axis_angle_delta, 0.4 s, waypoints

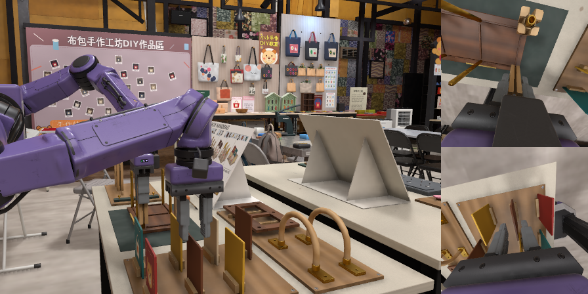R 397 -493 122, 0 0 -100, -99 11 0, 30. L 400 -137 94, 0 0 -100, -11 -99 0, 27. Base. Camera 143 -1082 363, 46 88 -14, 89 -46 0

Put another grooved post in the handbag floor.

right position: 0.0 0.0 0.0
left position: 0.0 0.0 -1.7; gripper: 4.6
base: 0.0 0.0 0.0
